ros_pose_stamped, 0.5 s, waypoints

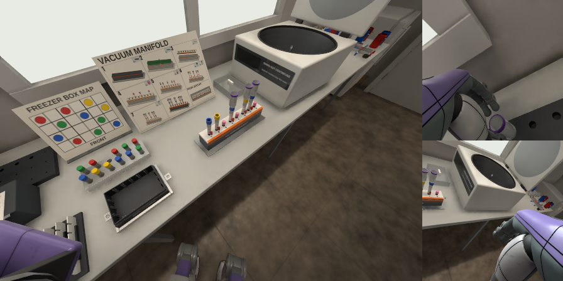R 358 -352 1114, 0 0 -100, 100 0 0, 96, tips 15 -12 123, 21 106 124, 4 106 125, -13 107 122. L 189 811 840, 0 0 -100, -51 -86 0, 35, tips 15 -22 124, 24 -72 125, 7 -72 125, -10 -41 66. Base. Head 12 54. Camera 174 15 1245, 57 12 -81, 21 -98 0
right_pose: {position: {x: 0.3581, y: -0.3517, z: 1.1141}, orientation: {x: 0.707, y: 0.707, z: 0.000, w: 0.000}}
right_gripper: {position: 0.0960}
right_thumb: {thumb_x: 0.0149, thumb_y: -0.0121, thumb_z: 0.1231}
right_index: {index_x: 0.0211, index_y: 0.1057, index_z: 0.1242}
right_middle: {middle_x: 0.0040, middle_y: 0.1063, middle_z: 0.1253}
right_ring: {ring_x: -0.0125, ring_y: 0.1067, ring_z: 0.1216}
left_pose: {position: {x: 0.1892, y: 0.8106, z: 0.8404}, orientation: {x: 0.964, y: -0.266, z: -0.002, w: 0.000}}
left_gripper: {position: 0.0351}
left_thumb: {thumb_x: 0.0148, thumb_y: -0.0217, thumb_z: 0.1243}
left_index: {index_x: 0.0240, index_y: -0.0717, index_z: 0.1250}
left_middle: {middle_x: 0.0066, middle_y: -0.0720, middle_z: 0.1251}
left_ring: {ring_x: -0.0098, ring_y: -0.0406, ring_z: 0.0660}
base: {forward: 0.0000, left: 0.0000, turn_left: 0.000}
head: {pan: 0.208, tilt: 0.948}

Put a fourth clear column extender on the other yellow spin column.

right_pose: {position: {x: 0.3580, y: -0.3518, z: 1.1141}, orientation: {x: 0.707, y: 0.707, z: 0.000, w: 0.000}}
right_thumb: {thumb_x: 0.0149, thumb_y: -0.0120, thumb_z: 0.1231}
right_index: {index_x: 0.0211, index_y: 0.1056, index_z: 0.1243}
right_ring: {ring_x: -0.0126, ring_y: 0.1067, ring_z: 0.1216}
left_pose: {position: {x: 0.1890, y: 0.8105, z: 0.8364}, orientation: {x: 0.964, y: -0.266, z: -0.002, w: 0.000}}
left_gripper: {position: 0.0259}
left_thumb: {thumb_x: 0.0148, thumb_y: -0.0267, thumb_z: 0.1243}
left_index: {index_x: 0.0240, index_y: -0.0677, index_z: 0.1250}
left_middle: {middle_x: 0.0066, middle_y: -0.0670, middle_z: 0.1251}
left_ring: {ring_x: -0.0098, ring_y: -0.0406, ring_z: 0.0661}
head: {pan: 0.211, tilt: 0.947}
